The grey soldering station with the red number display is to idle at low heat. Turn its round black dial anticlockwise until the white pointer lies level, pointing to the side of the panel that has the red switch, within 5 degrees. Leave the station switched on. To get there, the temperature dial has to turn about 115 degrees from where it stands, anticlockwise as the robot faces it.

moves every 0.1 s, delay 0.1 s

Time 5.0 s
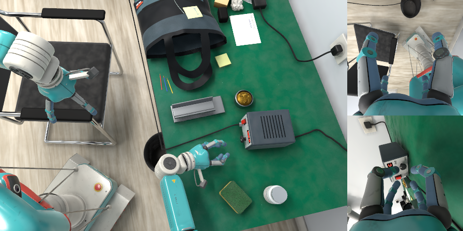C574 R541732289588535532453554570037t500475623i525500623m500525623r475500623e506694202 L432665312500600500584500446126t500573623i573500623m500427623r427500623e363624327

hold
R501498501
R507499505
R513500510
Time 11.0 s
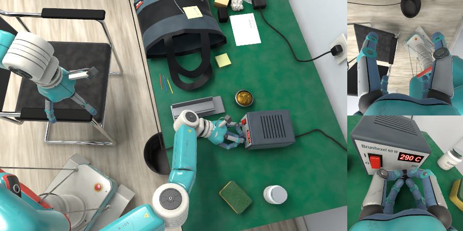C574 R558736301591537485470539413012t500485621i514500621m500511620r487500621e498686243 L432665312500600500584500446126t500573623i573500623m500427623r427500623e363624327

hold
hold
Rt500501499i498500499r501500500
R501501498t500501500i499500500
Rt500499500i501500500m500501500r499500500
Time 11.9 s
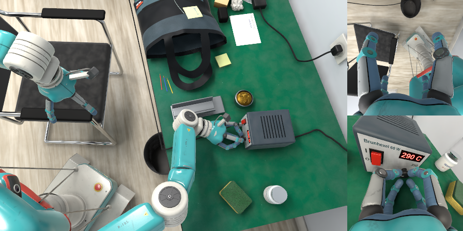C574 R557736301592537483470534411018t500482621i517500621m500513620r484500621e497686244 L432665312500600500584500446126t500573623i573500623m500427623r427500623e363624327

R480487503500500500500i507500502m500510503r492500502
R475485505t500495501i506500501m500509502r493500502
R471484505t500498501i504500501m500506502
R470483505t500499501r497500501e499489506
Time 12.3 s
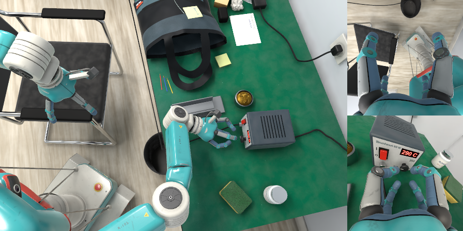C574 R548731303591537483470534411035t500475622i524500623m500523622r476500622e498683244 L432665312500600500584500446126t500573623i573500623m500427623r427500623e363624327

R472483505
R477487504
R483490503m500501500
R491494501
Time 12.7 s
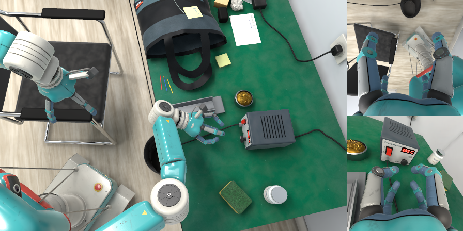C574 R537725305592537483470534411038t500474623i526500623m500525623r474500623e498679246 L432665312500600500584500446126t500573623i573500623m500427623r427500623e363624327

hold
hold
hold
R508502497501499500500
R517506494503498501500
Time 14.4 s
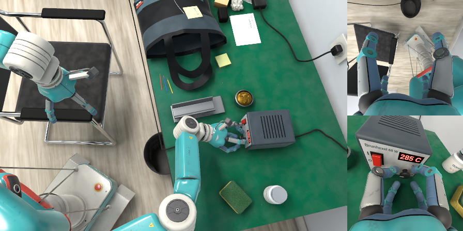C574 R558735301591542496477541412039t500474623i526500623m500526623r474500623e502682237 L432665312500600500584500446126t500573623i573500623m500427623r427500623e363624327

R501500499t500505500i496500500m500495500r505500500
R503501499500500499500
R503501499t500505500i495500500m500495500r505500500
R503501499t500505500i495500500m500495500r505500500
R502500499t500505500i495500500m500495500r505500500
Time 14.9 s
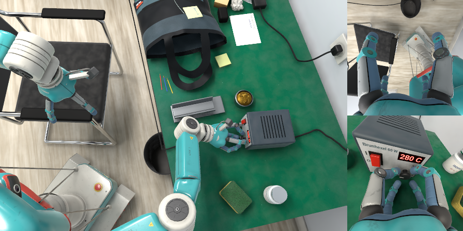C574 R559736301591541496477541412030t500479623i523500623m500522623r478500623e502683237 L432665312500600500584500446126t500573623i573500623m500427623r427500623e363624327

R501500499t500503500i495500500
R501499499499500500500t500505497i494500497m500493497r507500497
R500499499497500499500t500507496i491500495m500490495r510500495
R499498499495500499500t500503498i497500498m500497498r503500498
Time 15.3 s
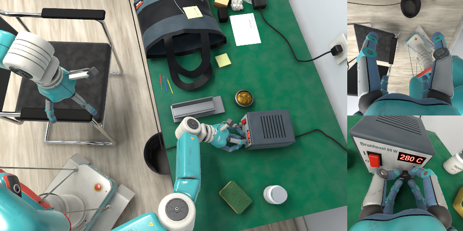C574 R560737300591541496477541412021t500483623i518500623m500517623r483500623e502683237 L432665312500600500584500446126t500573623i573500623m500427623r427500623e363624327

R498498500494500499500t500503499i496500498m500497499r504500498
R498498500495500499500t500506497i492500496m500494497r508500496
R498498500496500500500t500509496i488500495m500490495r512500494
R498498499497500500500t500510495i486500494m500488494r513500493
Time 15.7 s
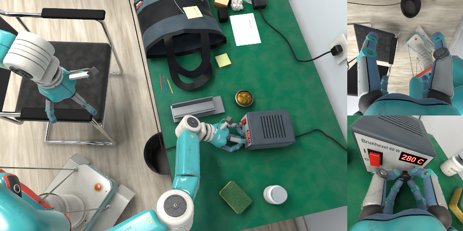C574 R560737300592540493478534409019t500483623i517500622m500515622r484500622e501684239 L432665312500600500584500446126t500573623i573500623m500427623r427500623e363624327

R498498499t500511494i485500492m500487493r515500492
Rt500512494i485500492m500486493
Rt500511494m500487493
Rt500508496i489500495m500490495r511500495
Rt500503499i496500499m500497499r504500499
R497498500t500499500i501500500m500501500r499500500
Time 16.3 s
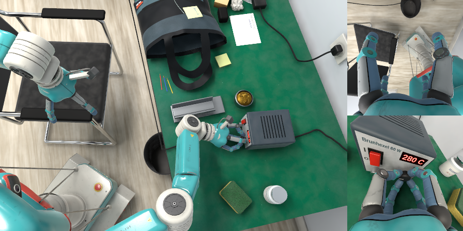C574 R560737300591539491478532408017t500484622i516500622m500514621r485500622e500684240 L432665312500600500584500446126t500573623i573500623m500427623r427500623e363624327

R496497500t500498500i502500500m500502500r498500500
R496497500t500497500i503500500m500503500r497500500
R494496500t500497500i503500500m500504500r496500500
R492494500t500494500i507500500m500508501r493500501
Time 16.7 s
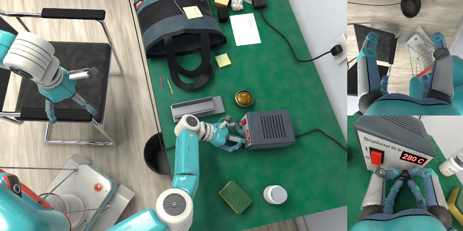C574 R559736301591539491478532408024t500480623i520500623m500517621r482500622e500683240 L432665312500600500584500446126t500573623i573500623m500427623r427500623e363624327

R488491501i506500500r493500501
R485489501m500506501
R480487501m500504501r496500500
R477486501t500499500r498500500
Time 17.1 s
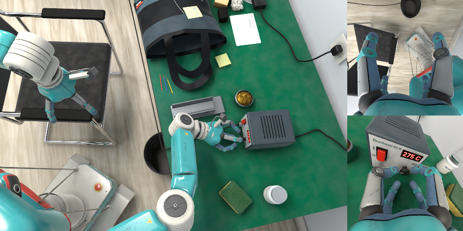C574 R553733301592539492478532408036t500475623i525500623m500524622r476500623e501682239 L432665312500600500584500446126t500573623i573500623m500427623r427500623e363624327

R474485502
R473483503
R475483503500500500500
R477486502
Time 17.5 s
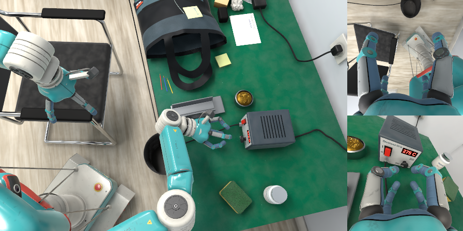C574 R542727303592539492478532408038t500474623i526500623m500526623r474500623e501678239 L432665312500600500584500446126t500573623i573500623m500427623r427500623e363624327

R482489502
R487491502
hold
R498498499
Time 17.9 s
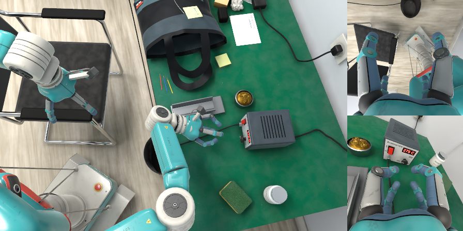C574 R535723304591540492478532408038t500474623i526500623m500526623r474500623e501676241 L432665312500600500584500446126t500573623i573500623m500427623r427500623e363624327

hold
hold
hold
hold
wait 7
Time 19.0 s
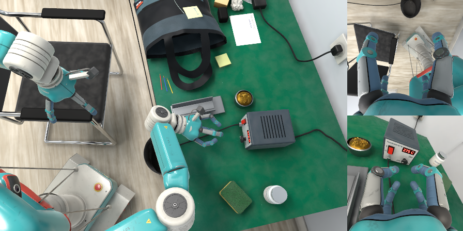C574 R535723303591540492478532408038t500474623i526500623m500526623r474500623e501676241 L432665312500600500584500446126t500573623i573500623m500427623r427500623e363624327

hold
hold
hold
hold
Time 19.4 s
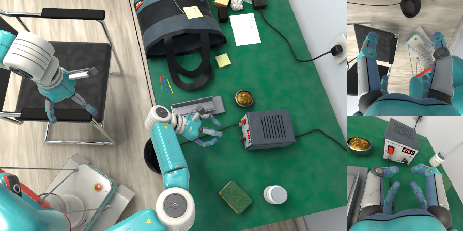C574 R535723303591540492478532408038t500474623i526500623m500526623r474500623e501676241 L432665312500600500584500446126t500573623i573500623m500427623r427500623e363624327

done
